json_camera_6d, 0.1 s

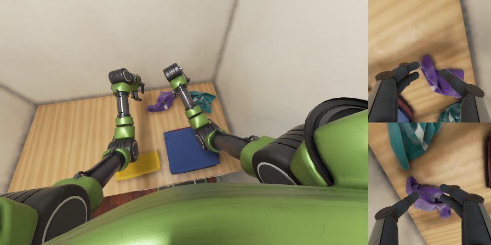R -51 -203 874, -1 44 90, -5 90 -44, 40, tips 0 -29 146, 12 28 146, -12 28 147. L -280 -176 861, 0 43 90, 31 -86 41, 40, tips 0 29 145, 12 -28 147, -12 -28 147. Base. Head -12 64. Camera 1662, 0 -44 -90
{"right": {"position": [-0.051, -0.203, 0.874], "rotation": [0.999, 0.045, -0.015, -0.048, 0.899, -0.436], "gripper": 0.040, "thumb": [0.000, -0.029, 0.146], "index": [0.012, 0.028, 0.146], "middle": [-0.012, 0.028, 0.147]}, "left": {"position": [-0.280, -0.176, 0.861], "rotation": [-0.952, -0.277, 0.130, 0.306, -0.857, 0.414], "gripper": 0.040, "thumb": [0.000, 0.029, 0.145], "index": [0.012, -0.028, 0.147], "middle": [-0.012, -0.028, 0.147]}, "base": [0.000, 0.000, 0.000], "head": [-0.211, 1.116]}

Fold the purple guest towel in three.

{"right": {"position": [-0.052, -0.203, 0.876], "rotation": [0.999, 0.045, -0.016, -0.048, 0.898, -0.437], "gripper": 0.051, "thumb": [0.000, -0.037, 0.146], "index": [0.012, 0.037, 0.146], "middle": [-0.012, 0.037, 0.147]}, "left": {"position": [-0.280, -0.175, 0.863], "rotation": [-0.952, -0.277, 0.130, 0.306, -0.857, 0.415], "gripper": 0.033, "thumb": [0.000, 0.024, 0.145], "index": [0.012, -0.023, 0.147], "middle": [-0.012, -0.023, 0.147]}, "base": [0.000, 0.000, 0.000], "head": [-0.210, 1.116]}
